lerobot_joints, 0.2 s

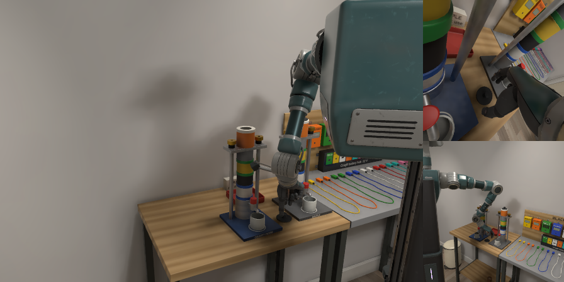R joints 49 81 -124 115 -156 70 -3, 156 -456 51, 0 1 -100, -22 -98 -1, 73, tips 15 3 124, 24 90 125, 6 91 125, -10 40 66, -21 39 60. Torso joints 857. Base. Camera 169 578 595, 22 -93 -29, -97 -23 -1
{"j1.pos": 48.7, "j2.pos": 81.3, "j3.pos": -124.2, "j4.pos": 114.6, "j5.pos": -156.3, "j6.pos": 70.3, "j7.pos": -3.2, "grip.pos": 76, "thumb_x.pos": 15.2, "thumb_y.pos": 2.9, "thumb_z.pos": 124.4, "index_x.pos": 23.7, "index_y.pos": 90.4, "index_z.pos": 125.4, "middle_x.pos": 6.5, "middle_y.pos": 90.9, "middle_z.pos": 125.2, "ring_x.pos": -9.6, "ring_y.pos": 40.5, "ring_z.pos": 66.4, "little_x.pos": -21.0, "little_y.pos": 39.0, "little_z.pos": 59.7, "t1.pos": 857.1, "forward.pos": 0.0, "left.pos": 0.0, "turn_left.pos": 0.0}

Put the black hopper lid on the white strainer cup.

{"j1.pos": 48.6, "j2.pos": 81.2, "j3.pos": -124.3, "j4.pos": 114.3, "j5.pos": -156.7, "j6.pos": 70.0, "j7.pos": -3.4, "grip.pos": 68, "thumb_x.pos": 15.2, "thumb_y.pos": 8.4, "thumb_z.pos": 124.4, "index_x.pos": 23.7, "index_y.pos": 84.9, "index_z.pos": 125.4, "middle_x.pos": 6.5, "middle_y.pos": 85.4, "middle_z.pos": 125.2, "ring_x.pos": -9.6, "ring_y.pos": 40.5, "ring_z.pos": 65.8, "little_x.pos": -20.8, "little_y.pos": 39.0, "little_z.pos": 59.8, "t1.pos": 857.0, "forward.pos": 0.0, "left.pos": 0.0, "turn_left.pos": 0.0}
